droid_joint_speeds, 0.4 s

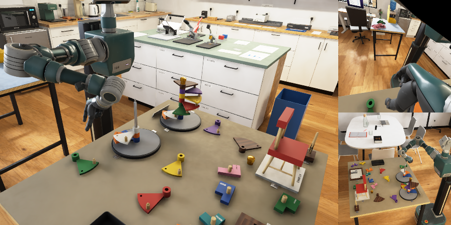R joints 124 73 -135 109 -61 112 72, 301 -373 135, -21 -36 -91, -87 50 0, 36, tips 15 11 124, 15 82 126, 6 43 74, -10 40 66, -21 39 60. Torso joints 683. Base. Camera 1015 -834 623, -50 72 -48, 81 59 4

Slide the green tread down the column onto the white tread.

[-0.53, 0.16, 0.17, -0.50, -0.28, -0.18, -0.34, 0.62, 0.000, 0.000, 0.000, 0.000, 0.000, 0.000, 0.000, 0.000, 0.000, 0.000, 0.000, 0.000, 0.000, 0.000, 0.000, 0.001, 0.000, 0.000, 0.000]
